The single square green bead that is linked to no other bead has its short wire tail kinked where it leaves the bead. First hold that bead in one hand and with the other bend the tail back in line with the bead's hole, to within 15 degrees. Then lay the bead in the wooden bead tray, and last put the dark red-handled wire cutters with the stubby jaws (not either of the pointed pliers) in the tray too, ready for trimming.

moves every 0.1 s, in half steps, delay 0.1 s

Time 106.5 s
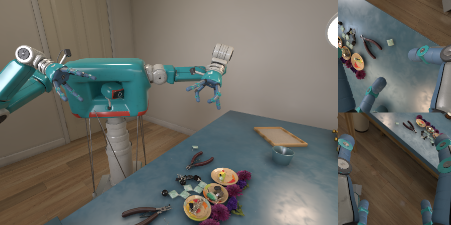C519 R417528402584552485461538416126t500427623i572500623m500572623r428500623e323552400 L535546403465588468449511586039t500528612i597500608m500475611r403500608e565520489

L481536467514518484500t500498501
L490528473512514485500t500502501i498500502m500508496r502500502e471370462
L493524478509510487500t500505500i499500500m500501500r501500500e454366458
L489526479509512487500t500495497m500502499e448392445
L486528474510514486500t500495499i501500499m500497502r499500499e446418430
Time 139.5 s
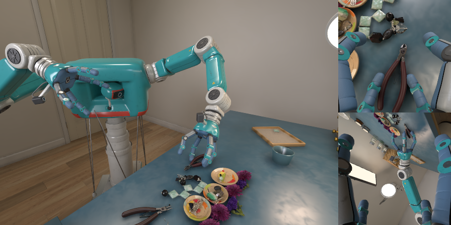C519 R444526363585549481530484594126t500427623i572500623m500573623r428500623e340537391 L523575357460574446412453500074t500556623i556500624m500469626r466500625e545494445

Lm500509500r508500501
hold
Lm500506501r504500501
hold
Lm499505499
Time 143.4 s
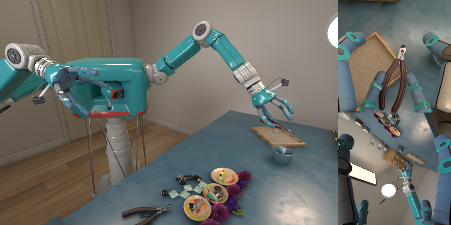C519 R445526363585549481530484594126t500427623i572500623m500573623r428500623e340537392 L610558394557575466509453412071t500556623i556500624m500472628r468500628e548480465

L558520525499470498500
L537528517499476498500
L517528508500484500500
L507516503500492500500
L501502502
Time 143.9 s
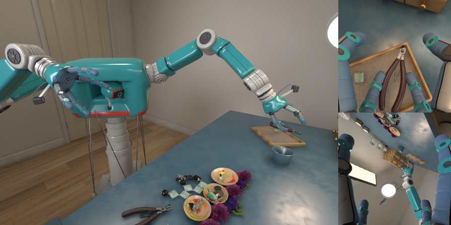C519 R445526363585549481530483594126t500427623i572500623m500573623r428500623e340537392 L620564398563575477525453415071t500556623i556500624m500472628r468500628e549486459

hold
hold
L497508499
L494520499500498500500e502512492
L494526499e506518494
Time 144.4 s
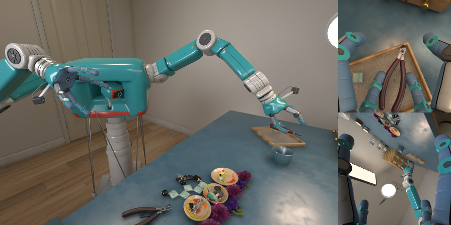C519 R445526363585549481530483594126t500427623i572500623m500573623r428500623e340537392 L619567397563574478526453416071t500556623i556500624m500472628r468500628e549487458

L497528502
L499524503
L498518501
L498512501
L498508501
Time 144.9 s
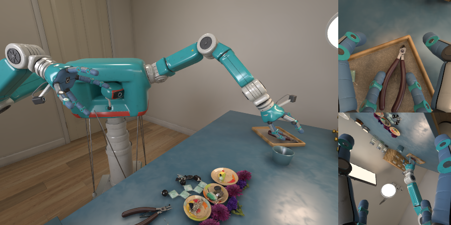C519 R445526363585549481530483594126t500427623i572500623m500573623r428500623e340537391 L619573397563574478526453416071t500556623i556500624m500472628r468500628e549491455

hold
L501500502
hold
L501498502500498500500
hold
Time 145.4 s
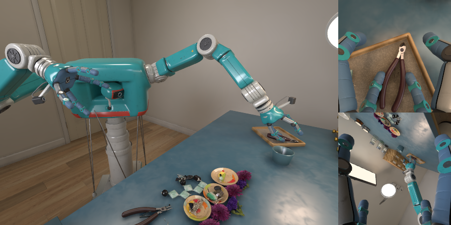C519 R444526363585549481530484594126t500427623i572500623m500573623r428500623e340537392 L619574397563574478526453416072t500556623i556500624m500471628r469500628e549491454

Lm500508498
hold
L504494502r508500499
L506490501
L504490500
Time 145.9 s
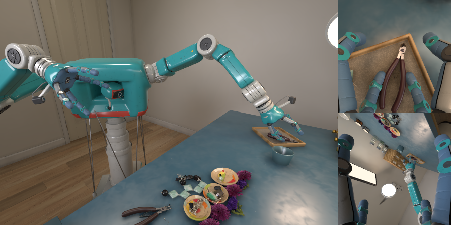C519 R445526363585549481530483594126t500427623i572500623m500573623r428500623e340537392 L619574397563575479527453416071t500556623i556500624m500471628r468500628e549491455

hold
hold
hold
Lm500486501r484500501
Lm500485501
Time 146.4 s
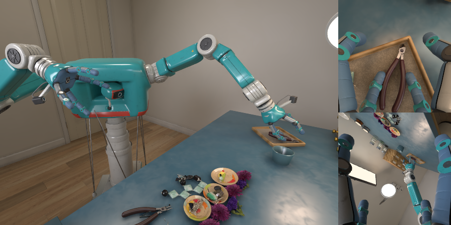C519 R445526363585549481530483594126t500427623i572500623m500573623r428500623e340537391 L620573397563574479527453416074t500556623i556500624m500469628r466500629e549491455

Lm500484501r484500500
Lm500486499r486500499
Lm500488499
Lm500490498r489500498
Lm500491498
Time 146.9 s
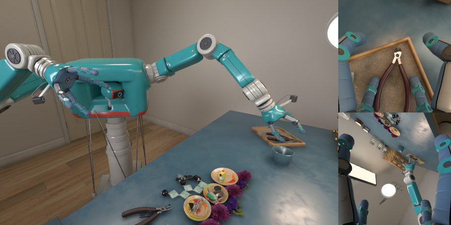C519 R444526363585549481530484594126t500427623i572500623m500573623r428500623e340537392 L620572397563574478527453416089t500556623i556500624m500454629r455500629e549491455

Lm500492498r491500498
Lm500490498r488500498
Lm500488498r486500498
hold
hold
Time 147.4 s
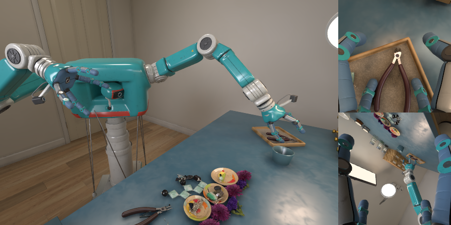C519 R444526363585549481530483594126t500427623i572500623m500573623r428500623e340537392 L620572397563574478527453416093t500556623i556500624m500450627r451500627e549491455

L499494503
L499482503
L498462504m500503501r501500501
L495446503m500505500r505500500
L485438507m500503499r503500499
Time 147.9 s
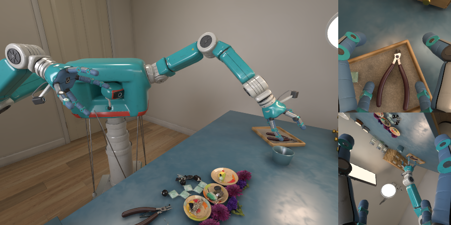C519 R444526363585549481530483594126t500427623i572500623m500573623r428500623e340537391 L619565397563574478527453416097t500556623i556500624m500446626r446500627e549487459

L485460507m500499498r498500498
L493484504m500499498r498500498
Lm500500498r499500498
Lr501500498
Lr502500499
